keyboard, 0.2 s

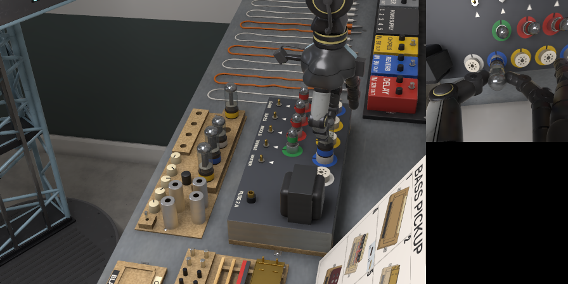R 172 730 1031, 0 100 0, 41 0 91, 22, tips 0 -24 175, 30 102 174, 0 22 177, -30 95 176. Camera 867, -4 59 80, 100 7 0

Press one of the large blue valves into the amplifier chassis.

> r7 x15
